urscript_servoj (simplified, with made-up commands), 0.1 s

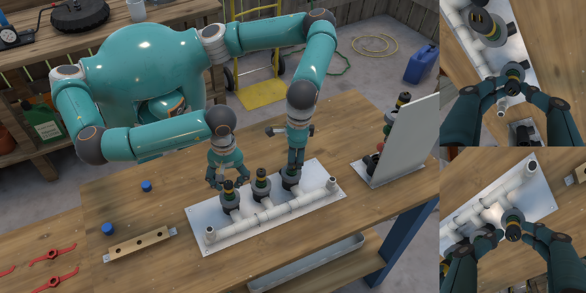R joints 113 21 -67 73 91 -98 -164, 485 92 978, 1 0 -100, -49 -87 -1, 28, tips 0 -23 145, 12 23 147, -12 22 147. L joints 109 83 -83 105 -75 85 -161, 484 293 973, 0 -2 -100, -90 44 0, 16, tips 0 19 145, 12 -15 146, -12 -15 146. Torso joints 433. Base. Camera 1011 -71 1725, -65 19 -73, 37 93 -9
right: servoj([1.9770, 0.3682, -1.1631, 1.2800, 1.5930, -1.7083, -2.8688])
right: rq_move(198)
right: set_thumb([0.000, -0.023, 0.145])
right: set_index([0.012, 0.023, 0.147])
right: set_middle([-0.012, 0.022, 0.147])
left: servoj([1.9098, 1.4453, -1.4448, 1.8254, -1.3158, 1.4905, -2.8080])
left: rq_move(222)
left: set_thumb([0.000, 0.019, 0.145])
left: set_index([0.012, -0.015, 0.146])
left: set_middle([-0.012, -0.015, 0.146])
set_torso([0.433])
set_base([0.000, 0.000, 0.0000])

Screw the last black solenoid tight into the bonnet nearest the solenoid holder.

right: servoj([1.9744, 0.3679, -1.1638, 1.2822, 1.5912, -1.7068, -2.8491])
right: rq_move(214)
right: set_thumb([0.000, -0.018, 0.145])
right: set_index([0.012, 0.018, 0.147])
right: set_middle([-0.012, 0.017, 0.147])
left: servoj([1.9138, 1.4480, -1.4426, 1.8293, -1.3120, 1.4949, -2.7877])
left: set_thumb([0.000, 0.020, 0.145])
left: set_index([0.012, -0.017, 0.146])
left: set_middle([-0.012, -0.016, 0.146])
set_base([0.000, 0.000, -0.0001])
